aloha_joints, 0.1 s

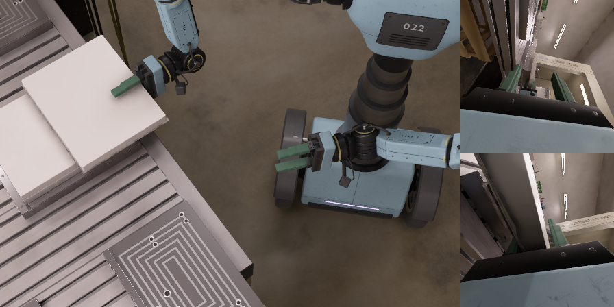R joints -23 109 -53 116 -34 -90 76, 277 -669 63, 72 -70 0, -1 -1 100, 44. L joints 72 1 -114 94 -49 -40 34, 380 -249 55, 40 -92 -1, 0 -1 100, 60. Torso joints 271. Camera 1123 -232 1568, -44 -8 -89, -17 99 -1
[1.250, 0.010, -1.986, 1.636, -0.851, -0.695, 0.598, 0.55, -0.402, 1.895, -0.923, 2.028, -0.587, -1.578, 1.318, 0.40, 0.271]

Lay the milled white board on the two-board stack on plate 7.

[1.251, 0.009, -1.986, 1.635, -0.849, -0.696, 0.597, 0.55, -0.399, 1.887, -0.922, 2.026, -0.584, -1.580, 1.316, 0.43, 0.271]
